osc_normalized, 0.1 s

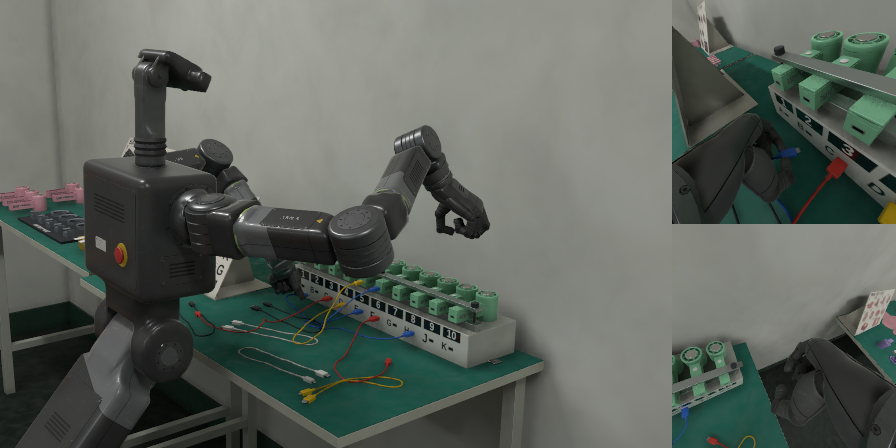R 471 -427 321, 14 26 -96, 65 -75 -11, 11, tips 17 29 106, 18 66 107, 6 43 74, -10 41 66, -22 39 60. L 499 153 24, 38 -14 -91, -34 -94 0, 2, tips 18 -34 106, 19 -57 108, 6 -45 64, -10 -42 57, -22 -41 52. Base. Camera -779 -1593 776, 60 76 -25, 78 -62 1

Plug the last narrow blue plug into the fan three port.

[0.000, 0.000, 0.000, 0.000, 0.000, 0.000, 0.77, 0.000, 0.000, 0.000, 0.000, 0.000, 0.000, 0.000, 0.000, 0.000, 0.000, 0.000, 0.000, 0.000, 0.000, 0.000, 0.001, 0.000, 0.020, 0.000, 0.000, 0.000, 1.00, 0.000, 0.000, 0.000, 0.000, 0.000, 0.000, 0.000, 0.000, 0.000, 0.000, 0.000, 0.000, 0.000, 0.000, 0.000, 0.000, 0.000, 0.000]
